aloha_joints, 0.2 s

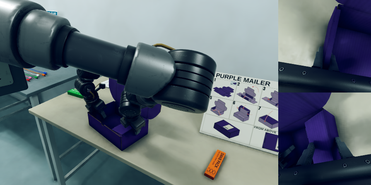R joints 72 50 -113 116 -26 -30 -43, 465 -218 76, 36 37 -86, 3 -92 -38, 56. L joints 71 -4 -115 90 -70 -42 9, 457 6 24, 39 2 -92, 4 -100 0, 10. Torso joints 839. Base. Camera 39 -705 567, 61 65 -45, 73 -68 2
[1.234, -0.068, -2.015, 1.577, -1.217, -0.737, 0.155, 0.09, 1.251, 0.876, -1.972, 2.018, -0.447, -0.520, -0.759, 0.51, 0.839, 0.000, 0.000, 0.000]

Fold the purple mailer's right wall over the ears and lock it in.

[1.232, -0.071, -2.023, 1.578, -1.212, -0.757, 0.155, 0.07, 1.245, 0.776, -1.997, 2.005, -0.541, -0.705, -0.689, 0.41, 0.839, 0.000, 0.000, 0.000]
